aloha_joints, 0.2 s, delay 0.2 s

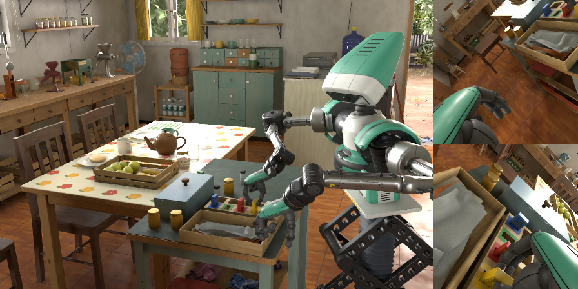R joints 88 35 -96 127 42 -103 111, 417 -75 888, 0 -5 -100, 93 -38 2, 11, tips 15 30 125, 24 57 125, 7 56 125, -10 43 56, -22 42 51. L joints 79 103 -69 110 116 -61 -36, 412 417 1003, 0 -1 -100, -78 63 0, 57, tips 15 -11 124, 24 -83 125, 6 -83 125, -10 -40 66, -22 -39 59. Torso joints 243. Base. Camera 590 1484 1594, -2 -96 -29, -100 3 -2
[1.385, 1.799, -1.201, 1.924, 2.026, -1.064, -0.622, 0.59, 0.015, -0.011, 0.124, 0.024, -0.083, 0.125, 0.006, -0.083, 0.125, -0.010, -0.040, 0.066, -0.022, -0.039, 0.059, 1.529, 0.619, -1.681, 2.210, 0.735, -1.796, 1.934, 0.12, 0.015, 0.030, 0.125, 0.024, 0.057, 0.125, 0.007, 0.056, 0.125, -0.010, 0.043, 0.056, -0.022, 0.042, 0.051, 0.243, 0.000, 0.000, 0.000]

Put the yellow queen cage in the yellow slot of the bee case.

[1.384, 1.798, -1.203, 1.924, 2.025, -1.062, -0.623, 0.59, 0.015, -0.012, 0.124, 0.024, -0.083, 0.125, 0.006, -0.083, 0.125, -0.010, -0.040, 0.066, -0.021, -0.039, 0.058, 1.523, 0.615, -1.710, 2.197, 0.714, -1.774, 1.947, 0.00, 0.015, 0.043, 0.121, 0.023, 0.053, 0.124, 0.006, 0.048, 0.120, -0.011, 0.043, 0.056, -0.022, 0.042, 0.051, 0.244, 0.000, 0.000, 0.001]
